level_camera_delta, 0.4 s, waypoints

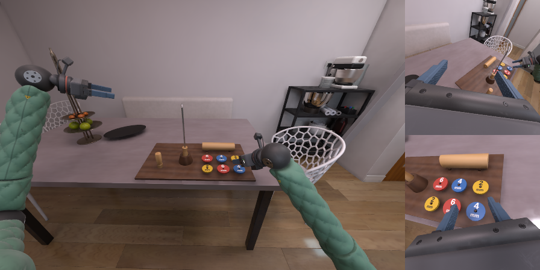R 188 400 515, -26 64 72, 94 0 34, 68. L -412 109 619, 76 31 57, 58 7 -81, 110. Camera 493, 0 46 89, 100 0 0

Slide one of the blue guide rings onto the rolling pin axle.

R498548506500500501500 L500500500500500500500
